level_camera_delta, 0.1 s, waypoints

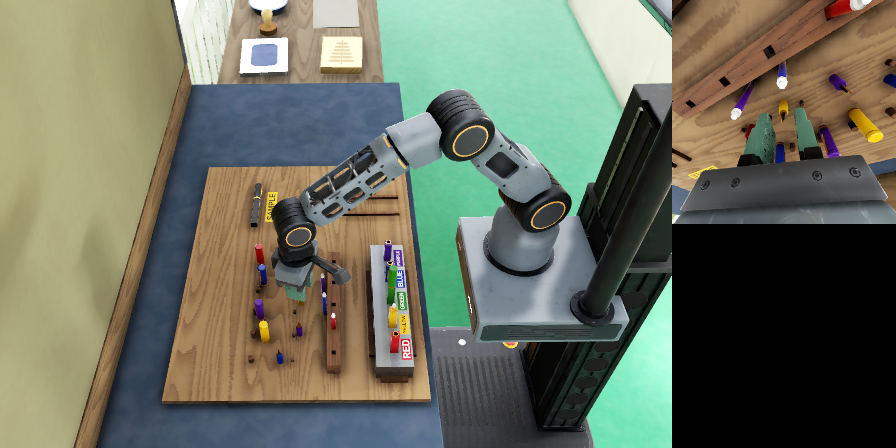R -85 1019 779, 0 100 0, -32 0 -95, 27. Base. Camera 1088, -1 73 68, 100 1 0

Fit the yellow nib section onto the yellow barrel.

R501510500500502500500 B500500500
